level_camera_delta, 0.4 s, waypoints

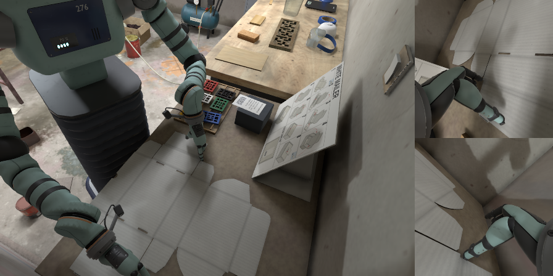R -111 633 114, 37 89 -27, 71 -46 -53, 58, tips 14 -8 104, 13 88 104, 5 37 62. L -7 644 520, -13 97 20, -56 -24 79, 60, tips 13 11 103, 12 -87 104, 5 -36 62. Base. Camera 665, 4 75 66, 100 -6 0

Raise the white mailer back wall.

R468502497500500500506t497494498i501501500m500500500 L472499489499500501501t500500500i501497499m500500500 B500499500
